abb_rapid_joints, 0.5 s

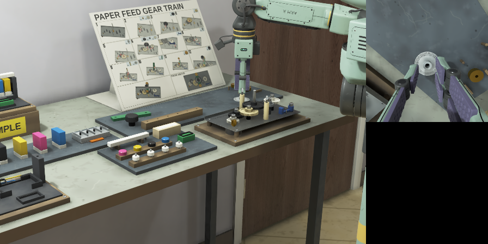R joints 63 102 -82 97 -76 97 -9, 724 -111 51, -1 1 -100, 72 -70 -1, 27. Torso joints 552. Base. Camera -505 1156 570, 72 -61 -34, -64 -77 1
MoveAbsJ [62.6,102.0,-82.0,97.3,-76.4,96.5,-9.3], vmax, fine, tool0;
g_MoveTo 26.8;
Set_torso [552.3];
Set_base [0.0,0.0,0.0];

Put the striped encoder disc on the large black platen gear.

MoveAbsJ [62.7,101.3,-82.7,98.0,-77.3,95.7,-9.1], vmax, fine, tool0;
